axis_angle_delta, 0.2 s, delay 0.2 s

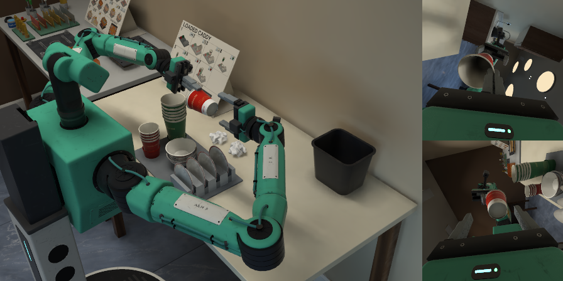R 456 -185 340, -1 100 0, 0 0 -100, 91. L 450 -65 364, 3 -99 -17, 18 -16 97, 2. Camera -394 -1207 1191, 50 64 -59, 77 -64 -5

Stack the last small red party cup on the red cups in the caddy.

right position: 3.6 1.9 -4.6; rotation: -0.82 -0.57 0.07 14.5; gripper: 9.5
left position: -2.2 6.4 -3.4; rotation: 0.99 -0.08 -0.06 27.7; gripper: 0.0
